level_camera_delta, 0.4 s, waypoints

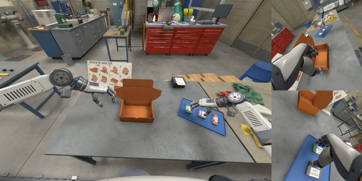R 457 575 359, 0 100 0, -83 0 56, 72, tips 15 3 124, 21 91 125, 4 90 125, -12 91 122, -28 92 108. L -152 388 299, 20 97 -11, -91 14 -38, 50, tips 15 -14 124, 21 -80 126, 4 -79 125, -12 -80 121, -28 -82 110. Base. Head -2 45. Camera 1459, 0 70 71, 100 0 0

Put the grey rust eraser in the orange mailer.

R500500500t500500500i500501499m500500500r500500500l500500500 L500500500500500500501t500500500i500500500m500500500r500500500l500500500 B494418526
